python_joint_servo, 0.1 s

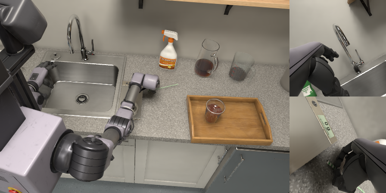R joints 43 -3 51 1 -53 -35, 727 -252 0, 17 -29 -94, 87 49 0, 0, tips 15 37 108, 21 53 108, 5 44 73, -11 40 65, -27 38 58. L joints -7 -10 129 -4 -40 0, 515 244 156, 71 -5 -70, -70 -13 -70, 96, tips 15 12 123, 26 -105 124, 5 -106 125, -16 -106 122, -40 -102 103. Torso joints 518. Base. Camera -219 -440 1083, 62 16 -77, 29 -96 4
right.servo_j([0.756, -0.048, 0.882, 0.016, -0.918, -0.614])
right.gripper.move(0.000)
right.move_thumb(0.015, 0.037, 0.108)
right.move_index(0.021, 0.053, 0.108)
right.move_middle(0.005, 0.044, 0.073)
right.move_ring(-0.011, 0.040, 0.065)
right.move_little(-0.027, 0.038, 0.058)
left.servo_j([-0.123, -0.177, 2.253, -0.066, -0.696, 0.003])
left.gripper.move(0.096)
left.move_thumb(0.015, 0.012, 0.123)
left.move_index(0.026, -0.105, 0.124)
left.move_middle(0.005, -0.106, 0.125)
left.move_ring(-0.016, -0.106, 0.122)
left.move_little(-0.040, -0.102, 0.103)
torso.move(0.518)
base.move(0.000, 0.000, 0.000)

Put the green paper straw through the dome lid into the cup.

right.servo_j([0.753, -0.048, 0.883, 0.015, -0.919, -0.615])
right.move_thumb(0.016, 0.041, 0.106)
right.move_index(0.021, 0.050, 0.107)
right.move_middle(0.005, 0.044, 0.070)
right.move_ring(-0.011, 0.040, 0.062)
right.move_little(-0.027, 0.038, 0.055)
left.servo_j([-0.124, -0.177, 2.254, -0.066, -0.697, 0.003])
